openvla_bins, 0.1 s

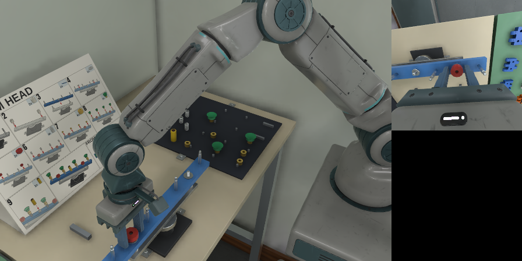R -132 210 762, -1 79 61, -54 50 -67, 38. Base. Camera 738, 2 -80 -60

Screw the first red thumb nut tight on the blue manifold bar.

128 128 128 129 110 114 88 128 128 128
